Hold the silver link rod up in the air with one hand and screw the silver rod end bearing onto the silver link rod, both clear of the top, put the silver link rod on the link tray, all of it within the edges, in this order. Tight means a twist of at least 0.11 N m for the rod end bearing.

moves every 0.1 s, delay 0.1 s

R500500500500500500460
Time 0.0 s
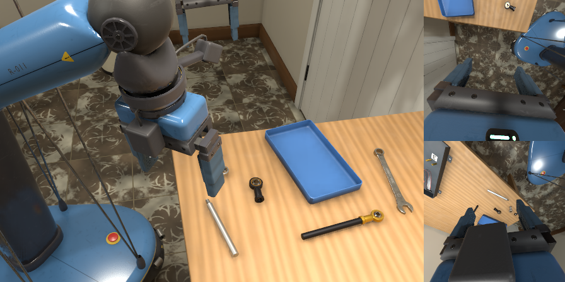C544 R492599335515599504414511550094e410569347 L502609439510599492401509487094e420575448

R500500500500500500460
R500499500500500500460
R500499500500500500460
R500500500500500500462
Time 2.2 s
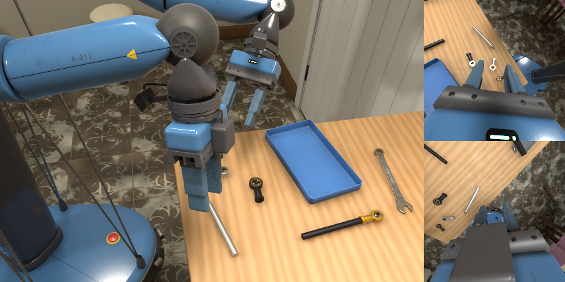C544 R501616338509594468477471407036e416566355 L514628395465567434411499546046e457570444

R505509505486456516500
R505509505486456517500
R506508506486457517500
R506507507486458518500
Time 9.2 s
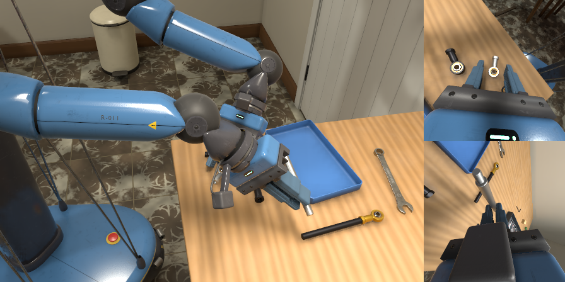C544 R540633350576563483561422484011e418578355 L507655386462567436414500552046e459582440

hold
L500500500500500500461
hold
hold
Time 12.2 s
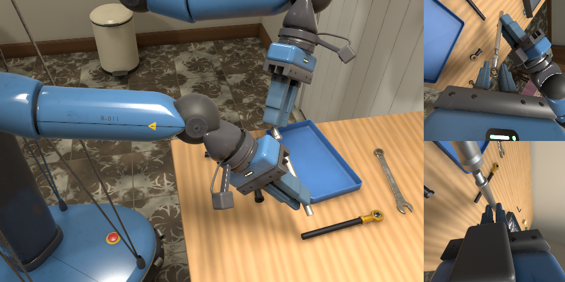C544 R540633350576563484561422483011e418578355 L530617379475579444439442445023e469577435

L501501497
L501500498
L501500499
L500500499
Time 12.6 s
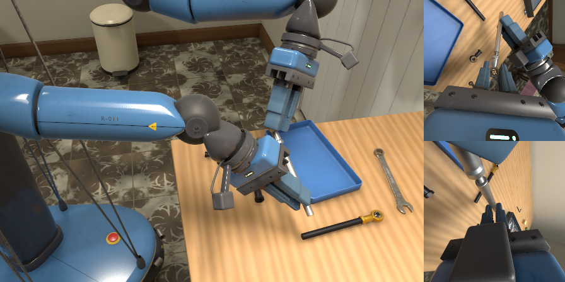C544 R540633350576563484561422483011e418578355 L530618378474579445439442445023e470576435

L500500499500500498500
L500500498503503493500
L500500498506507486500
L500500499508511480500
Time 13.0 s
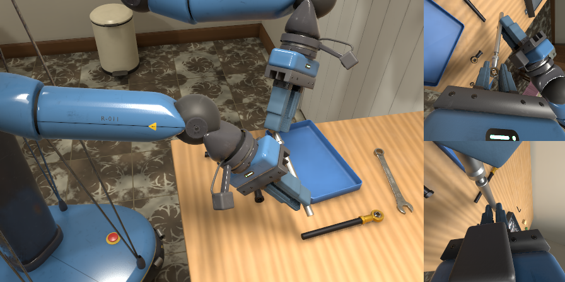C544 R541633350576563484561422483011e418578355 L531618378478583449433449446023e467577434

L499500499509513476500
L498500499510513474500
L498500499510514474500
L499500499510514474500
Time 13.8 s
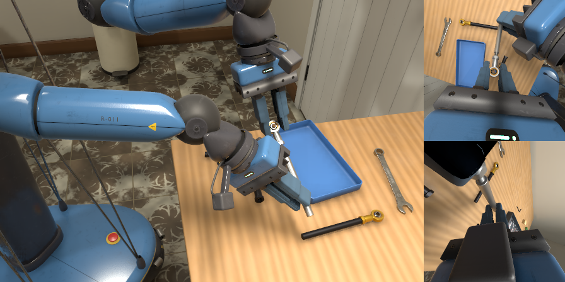C544 R540633349576563484561422483011e418578355 L530618377531591474406525475023e446585435

L498498503501503497500
L498498503
hold
hold
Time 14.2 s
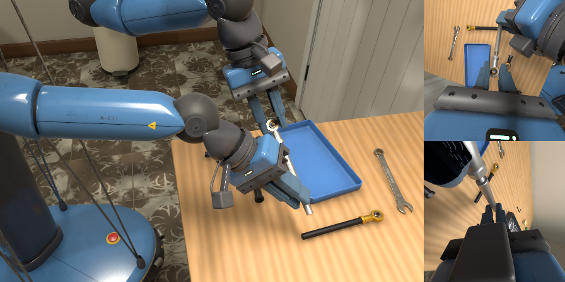C544 R540632350576563484561423483011e418578355 L530617378536590475407531479023e445585436

L499499502500500500519
hold
hold
L499499501501500501500
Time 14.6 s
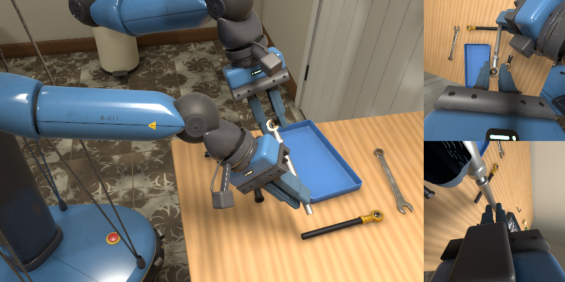C544 R540632350576563484561422483011e418578355 L530617378536590474407531479023e445585436

hold
L499500501
L499500501499499500500
L500500500492495501500
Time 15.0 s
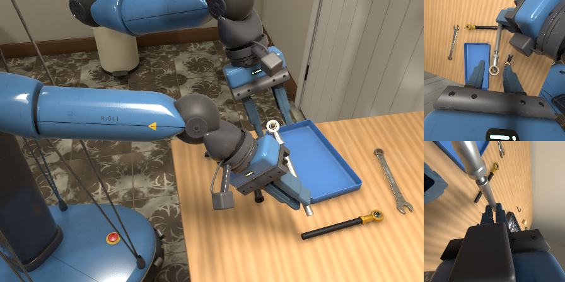C544 R540633350576563484561422483011e418578355 L530617378535590475407531479042e445585436

L500501500484490503500
L500501500473482507500
L500501499464474512500
L500501499461472517500
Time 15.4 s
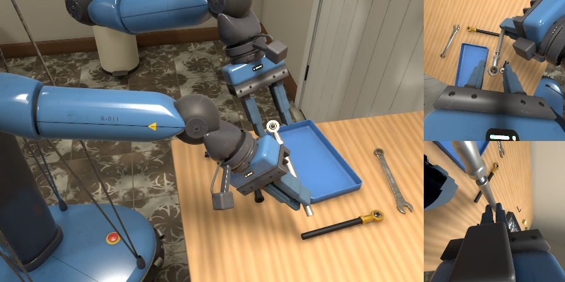C544 R540633350576563484561422483011e418578355 L530618378536582455413512452042e439587442

L500501500460474520490
L500501500460477524500
L500500499463481525500
L500500500471487521500
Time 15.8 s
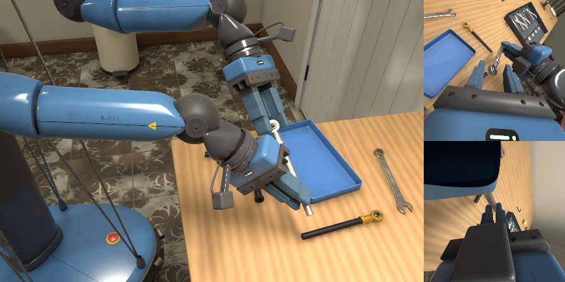C544 R540633350576563484561422483011e418578355 L530619378535557426444449435040e433588446

L500500500481493514467
L500499500491497507500
hold
hold
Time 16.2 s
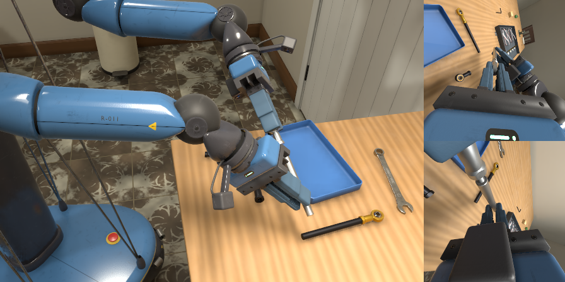C544 R540633350576563484561422483011e418578355 L530619378533544417462425445012e433588447

hold
hold
L500500500508511479500
L500500500516522458500
L500499500519525452500
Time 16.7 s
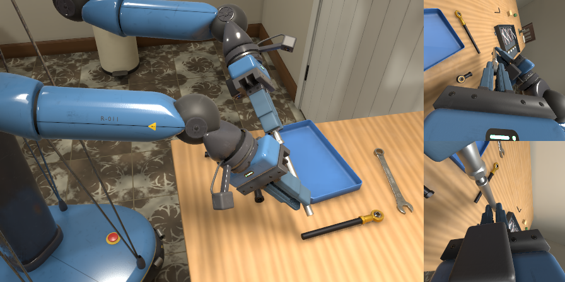C544 R540633350576563484561422483011e418578355 L530619378533544417440442445012e433588447

L500499500519525452500
L500499499520526452500
L500499500520526452500
L500500500519526452500
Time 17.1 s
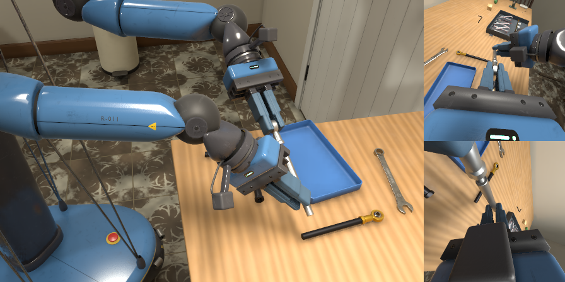C544 R540633350576563484561423483011e418578355 L530618378533544417406516471012e433588447

L499500500519525452500
L499500500520525452500
L500500500520526451500
L500500500520526451500
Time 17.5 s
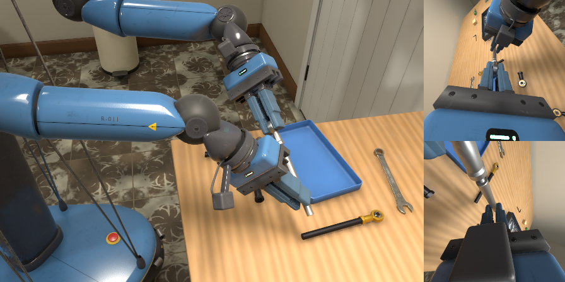C544 R540633350576563484561422483011e418578355 L530619378533544417442579519012e433588447

L500500500520525452500
L500500500520525452500
L500500500520526452500
L500500500520526452500
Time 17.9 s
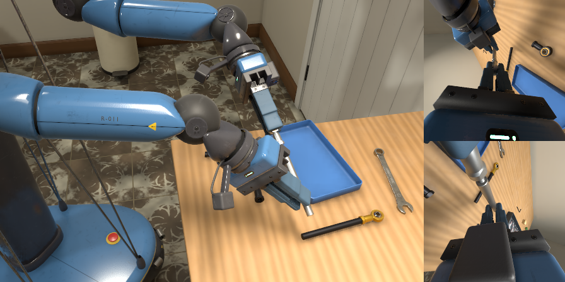C544 R540633350576563484561422483011e418578355 L530619378533544417522582552012e433588447

L500500500520525452500
L499500500520525452500
L499500500520525452500
L500500500520526452500
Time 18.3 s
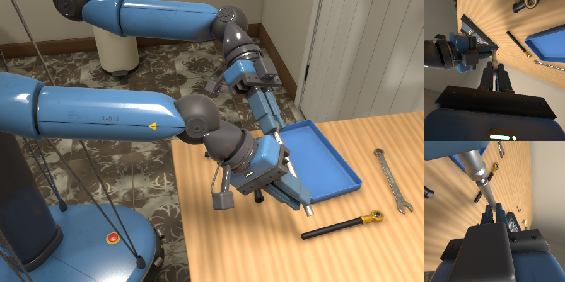C544 R540633350576563484561422483011e418578355 L530619378533544417585524547012e433588447

L500500500520526451500
L500500500520525452500
L500500500520525452500
L500500500520525452500
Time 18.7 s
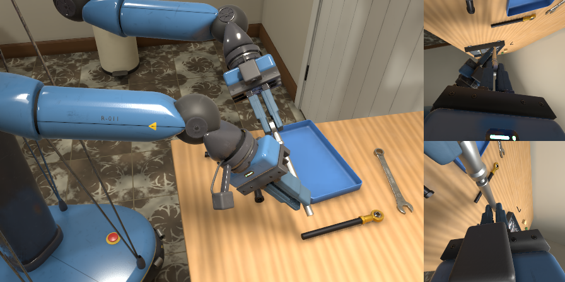C544 R540633350576563484561422483011e418578355 L530619377533544417585447505012e433588447

L500500500519525452500
L500500500520525451500
L500499500518524455520
L500499500511515472500
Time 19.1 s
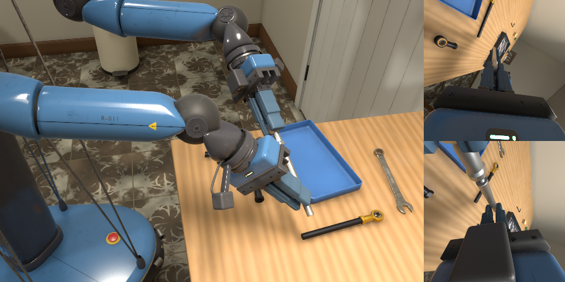C544 R540633350576563484561422483011e418578355 L530619377533544417521410461012e433588447

hold
hold
hold
hold
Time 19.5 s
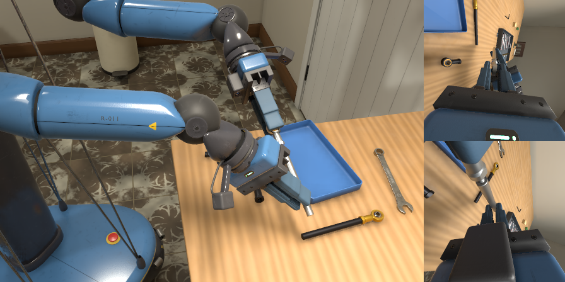C544 R540633350576563484561422483011e418578355 L530619377533544416503411454032e433588447

hold
hold
L500500500492489520500
L499500500484478541500
L499500500481475548500
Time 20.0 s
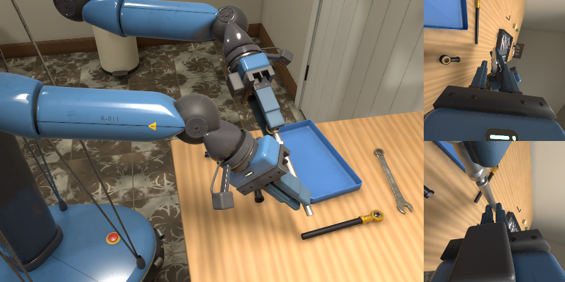C544 R540633350576563484561422483011e418578355 L530619377533544417527411464032e433588447

L500499500480474548500
L500499500480474548500
L499500500480475548500
L500500500481475549500
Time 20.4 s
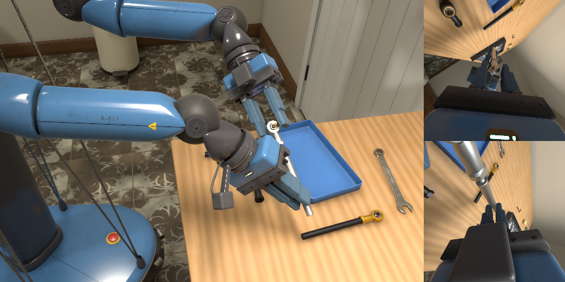C544 R540633350576563484561422483011e418578355 L530619377533544417587453510032e433588447

L500499500481474549500
L500499500480474548500
L499500500480474548500
L500500500481475548500
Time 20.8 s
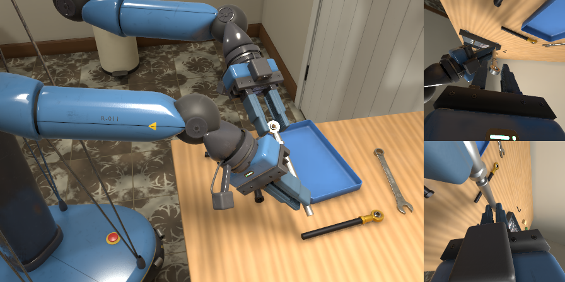C544 R540633350576563484561422483011e418578355 L530619377534544417582530549032e433588447

L500500500480475548500
L500499500480474548500
L499500501481474549500
L499500500480475548500
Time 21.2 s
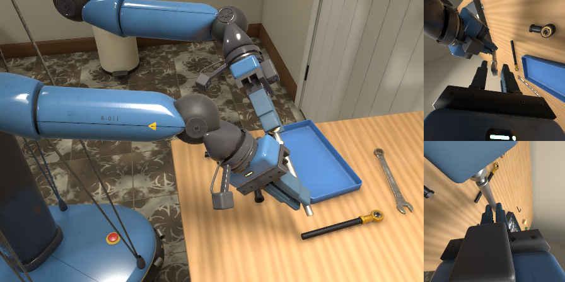C544 R540633350576563484561422483011e418578355 L530619377534544417514585551032e433588447

L500499500480475548500
L500499500481474548500
L500499500481474548500
L499500500480474548500
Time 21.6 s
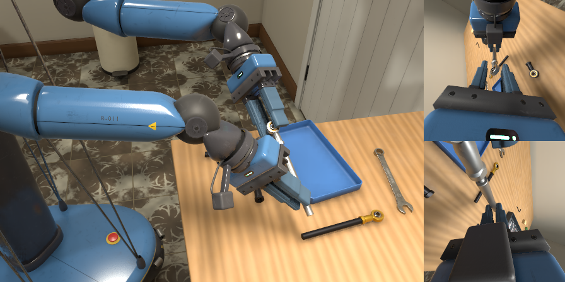C544 R540633350576563484561422483011e418578355 L530619377533545417436575515032e433588447

L500500500480474548500
L500500500480475548500
L500499500480475548500
L500499500481474548500
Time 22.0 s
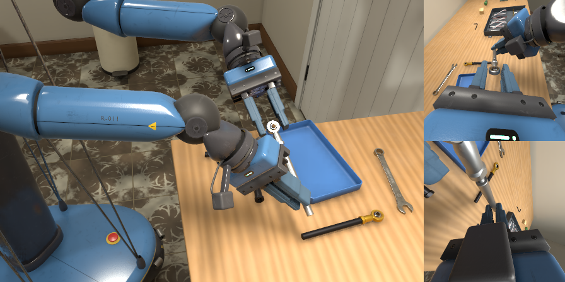C544 R540633350576563484561422483011e418578355 L530619377533544416406509468032e433588446

L499499500481474548500
L499500500480474548500
L500500500481476545468
L500500501489486528500
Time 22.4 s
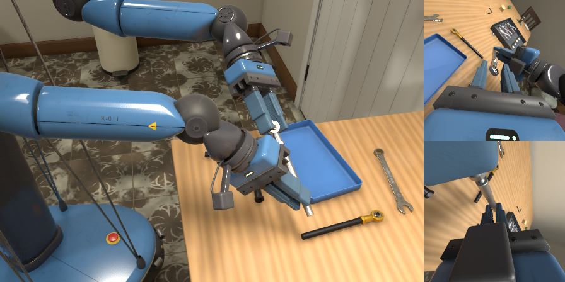C544 R540633350576563484561422483011e418578355 L530619377534544417446436445032e433588447

L500499500497495509500
L500499500
hold
hold
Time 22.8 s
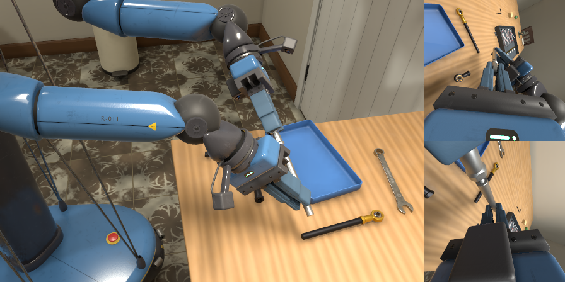C544 R540633350576563484561422483011e418578355 L530619377534544417462426445012e433588447

hold
hold
L499500500508511479500
L499500500517522459500
L500500500519526453500
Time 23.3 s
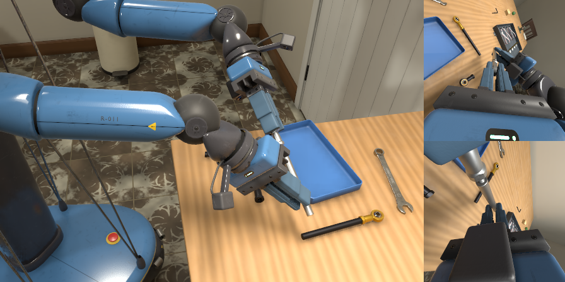C544 R540633350576563484561422483011e418578355 L530619377534544417433449446012e433588447

L500500500520526452500
L500500500520526452500
L499500500520526451500
L500500500520525452500
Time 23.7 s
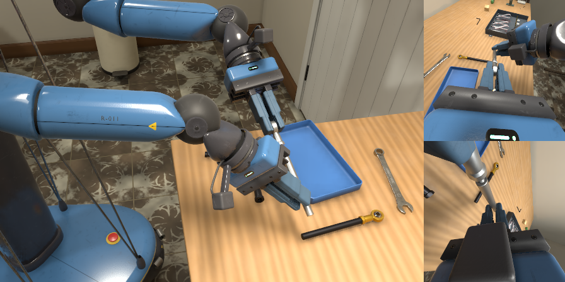C544 R540633350576563483561422483011e418578355 L530619377533544417406526477012e433588447

L500500500520525452500
L500500500520526452500
L500500500520526452500
L500500500520525451500
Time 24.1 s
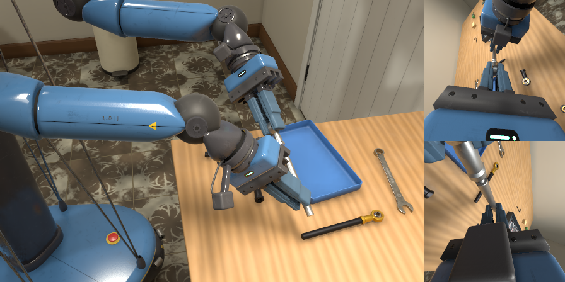C544 R540633350576563483561423483011e418578355 L530619377533544416450583524012e433588446

L500500500520525451500
L500499500520525452500
L500499500520525452500
L500500500520526452500
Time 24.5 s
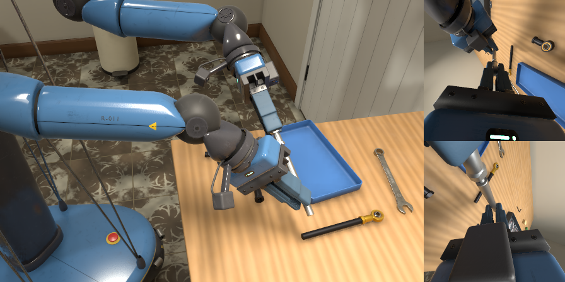C544 R541632350576563484561423483011e418578355 L530619377533544417532578554012e433588447

L500500500520526452500
L500499500520525451500
L500499500520525451500
L500500500520525452500
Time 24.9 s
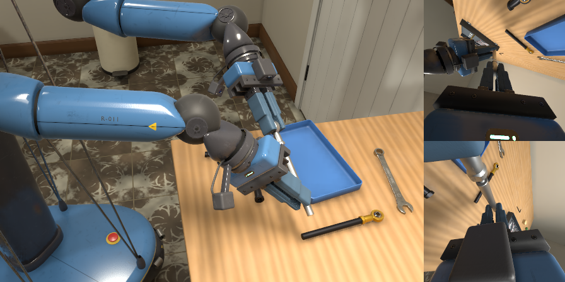C544 R540633350576563484561423483011e418578355 L530619377533544417589513543012e433588447

L500500500519525452500
L500499500519526451500
L500499500520526451500
L500499500520525451500
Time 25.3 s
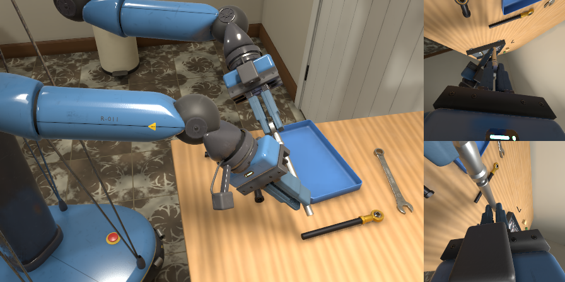C544 R540633350576563484561422483011e418578355 L530619377533544417579439499012e434588446

L500500500519525452500
R500499500499501500500 L500500500519525452500
R500499500 L500499500518524455520
R500499500500500500500 L499499500511514472500
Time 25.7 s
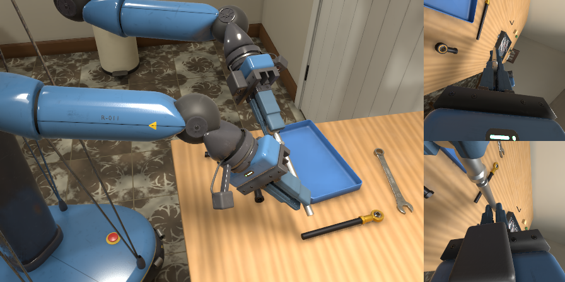C544 R540632350576563483561422483011e418578355 L530619377533544417512410457012e434587446

L499500500
L499500500500501499500
hold
L500500500500500500500
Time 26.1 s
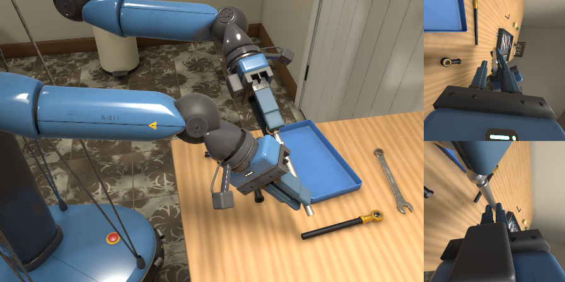C544 R541632350576563483561422483011e418578355 L530619377533544417503411454032e433588446

hold
hold
L500499500492489521500
L500499500483478541500
L500499500481475547500
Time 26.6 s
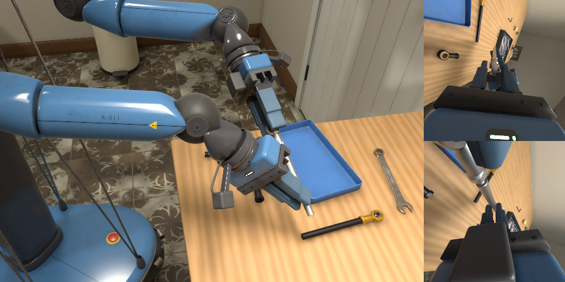C544 R541632350576563483561422483011e418578355 L530619377533544417537413469032e434588446

L499500500481474548500
L500500500480474548500
L499500500480475548500
L500499500480475549500
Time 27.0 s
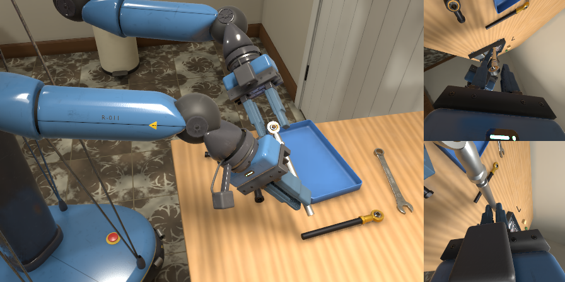C544 R541632350576563483561422483011e418578355 L530619377533544417591461516032e433588447

L500499500481474549500
L500500500481474548500
L499500500480475548500
L499500500480475548500
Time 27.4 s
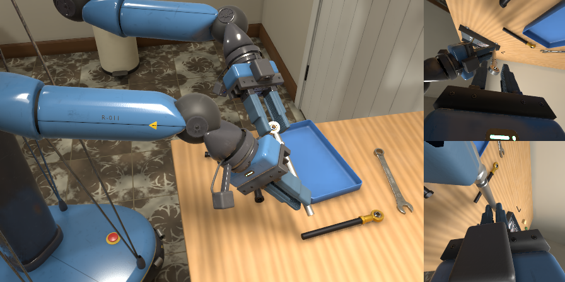C544 R541632350576563483561422483011e418578355 L530619377533544417576540551032e433588446

L500499501481474548500
L500499500481474548500
L500500500480475548500
L500500500480475548500
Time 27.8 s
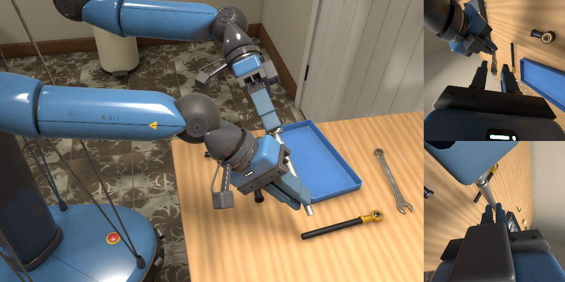C544 R541632350576563483561422483011e418578355 L530619377533544417504588548032e434588446

L499499500480474549500
L499499500480474548500
L500500500481474548500
L500500500481475548500
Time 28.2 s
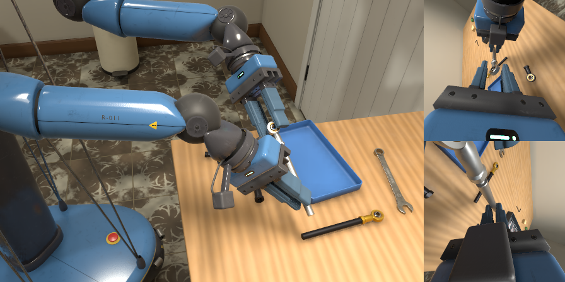C544 R541632350576563483561422483011e418578355 L530619377533544417429569508032e433588446

L500499500480475548500
L500499500480474548500
L500500500481474548500
L499500500480474548500
